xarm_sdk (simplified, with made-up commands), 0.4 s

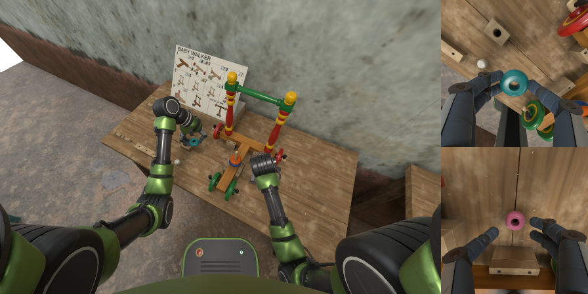R 448 -168 52, -2 1 -100, -95 32 3, 47, tips 0 -33 145, 12 31 147, -12 31 146. L 566 120 163, 2 2 -100, 13 -99 -1, 35, tips 0 27 145, 12 -25 147, -12 -25 146. Base. Head 0 57. Camera 103 0 841, 54 0 -84, 0 -100 0
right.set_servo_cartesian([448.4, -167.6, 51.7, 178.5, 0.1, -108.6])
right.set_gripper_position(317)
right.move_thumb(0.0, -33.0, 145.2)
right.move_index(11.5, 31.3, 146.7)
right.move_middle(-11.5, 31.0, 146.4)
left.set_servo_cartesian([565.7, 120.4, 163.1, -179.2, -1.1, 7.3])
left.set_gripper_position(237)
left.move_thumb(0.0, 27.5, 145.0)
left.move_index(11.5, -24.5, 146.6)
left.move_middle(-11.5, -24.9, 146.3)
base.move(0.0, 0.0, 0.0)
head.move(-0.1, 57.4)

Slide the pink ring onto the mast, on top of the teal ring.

right.set_gripper_position(315)
right.move_thumb(0.0, -33.0, 145.7)
right.move_index(11.5, 31.3, 146.8)
right.move_middle(-11.5, 31.4, 146.5)
left.set_servo_cartesian([530.6, 24.3, 201.8, -179.0, -0.5, 13.7])
left.set_gripper_position(138)
left.move_thumb(0.0, 15.2, 141.8)
left.move_index(11.5, -14.3, 143.9)
left.move_middle(-11.5, -14.7, 143.7)
base.move(0.1, 0.0, 0.0)
